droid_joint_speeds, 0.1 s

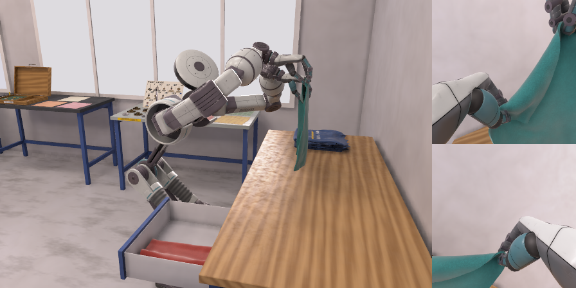R joints 152 36 -77 112 54 -85 70, 740 -15 1352, 57 5 -82, 82 8 57, 0, tips 22 47 154, 30 67 156, 5 63 154. L joints 119 49 -48 127 45 -104 69, 708 193 1226, 46 -3 -89, -87 -22 -45, 0, tips 23 -43 154, 31 -63 155, 7 -61 154. Torso joints 321. Base. Camera 1033 -1717 1587, -38 87 -31, 92 40 0

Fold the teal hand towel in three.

[-0.03, 0.15, 0.05, 0.21, 0.09, 0.05, -0.06, 1.00, 0.000, 0.000, 0.000, 0.000, 0.000, 0.000, 0.000, 0.000, 0.000, 0.23, 0.06, -0.16, 0.07, 0.18, -0.12, -0.02, 1.00, 0.000, 0.000, 0.000, 0.000, 0.000, 0.000, 0.000, 0.000, 0.000, 0.008, 0.000, 0.000, 0.00]
